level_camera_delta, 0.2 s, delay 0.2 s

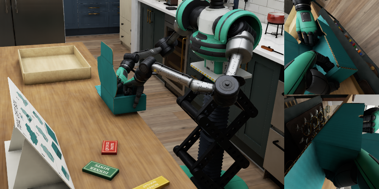R -142 680 1639, -73 63 -24, 32 1 -95, 0, tips 15 39 124, 22 51 126, 3 51 124, -12 50 121, -28 49 109. L -23 658 1463, -16 97 -19, 38 -12 -92, 18, tips 15 -28 125, 23 -61 125, 6 -61 125, -11 -44 62, -22 -41 54. Base. Camera 1552, 1 39 92, 100 -2 0

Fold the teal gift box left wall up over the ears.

R498505502499500501500t501531485i497481491m501493496r501493496l501499500 L499501497503499501482t504458481i498516494m499514494r500499499l500499498 B500500500
